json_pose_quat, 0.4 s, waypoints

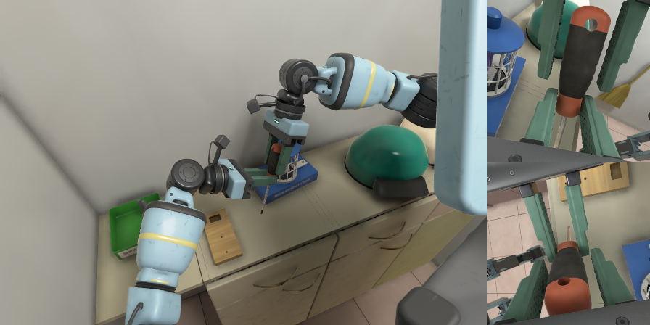R 515 30 235, -16 41 -90, 96 -14 -24, 46. L 512 51 207, -23 -90 -37, -96 14 24, 25. Base. Camera 176 323 690, 61 -37 -71, -57 -82 -6
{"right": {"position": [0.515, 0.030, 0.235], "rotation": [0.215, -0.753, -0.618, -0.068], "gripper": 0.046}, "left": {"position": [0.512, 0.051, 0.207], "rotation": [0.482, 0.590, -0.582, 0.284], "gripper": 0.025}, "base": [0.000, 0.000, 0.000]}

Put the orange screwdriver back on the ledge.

{"right": {"position": [0.526, 0.002, 0.296], "rotation": [0.216, -0.753, -0.618, -0.069]}, "left": {"position": [0.511, 0.053, 0.207], "rotation": [0.485, 0.596, -0.577, 0.277], "gripper": 0.000}}
